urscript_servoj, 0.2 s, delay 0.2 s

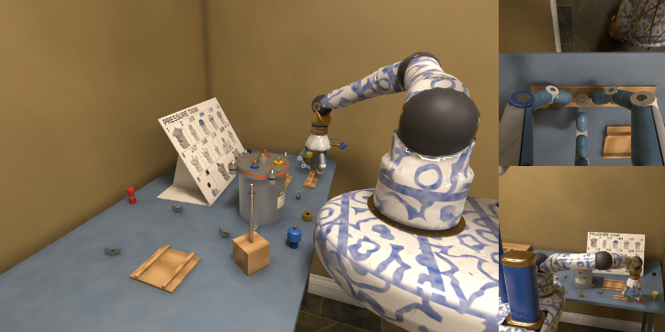R joints -81 -77 -120 79 -69 64 -86, 287 -502 19, 1 1 -100, 54 84 1, 32, tips 0 -24 133, 21 12 133, -21 12 132. Torso joints 582. Base. Camera 201 533 453, 30 -88 -38, -95 -32 0
servoj([-1.4092, -1.3457, -2.0913, 1.3812, -1.2056, 1.1130, -1.5043])
rq_move(197)
set_thumb([0.000, -0.024, 0.133])
set_index([0.021, 0.012, 0.133])
set_middle([-0.021, 0.012, 0.132])
set_torso([0.582])
set_base([0.000, 0.000, 0.0000])

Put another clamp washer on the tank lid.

servoj([-1.4096, -1.3526, -2.0968, 1.3818, -1.2131, 1.1032, -1.5019])
rq_move(203)
set_thumb([0.000, -0.020, 0.133])
set_index([0.019, 0.010, 0.133])
set_middle([-0.019, 0.011, 0.132])
set_base([0.000, 0.000, -0.0001])
